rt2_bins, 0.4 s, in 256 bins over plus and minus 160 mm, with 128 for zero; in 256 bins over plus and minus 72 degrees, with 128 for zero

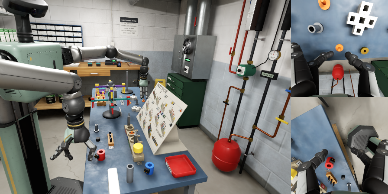R 427 -237 87, 1 0 -100, -99 -13 -1, 61, tips 0 -41 144, 23 100 131, 0 38 146, -23 102 129. L 532 654 63, 0 -1 -100, -26 97 -1, 29, tips 0 24 145, 23 -100 131, 0 -23 146, -23 -100 131. Base. Camera 758 -742 564, -13 93 -35, 99 16 5

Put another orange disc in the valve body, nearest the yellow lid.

0 128 128 128 128 128 128 130 128 128 128 128 128 128 128 128 128 128 128 128 132 128 102 128 128 128 222 128 124 128 128 128 128 128 131 128 128 128 128 128 128 128
